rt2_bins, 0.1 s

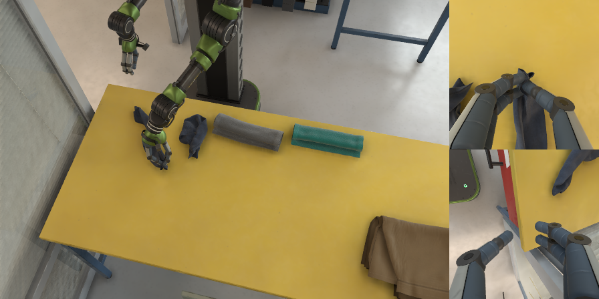R 290 -262 893, 43 0 -90, 90 0 43, 33, tips 0 -26 145, 12 25 147, -12 25 146. L 670 -12 858, 38 24 -89, 52 -85 -1, 0, tips 0 6 145, 12 -7 147, -12 -6 147. Base. Camera 1323 444 2328, -45 -14 -88, -24 97 -3

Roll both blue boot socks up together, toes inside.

0 128 128 128 128 128 128 187 128 128 128 128 128 128 128 128 128 129 129 127 128 129 129 255 128 128 128 128 128 128 128 128 128 128 128 128
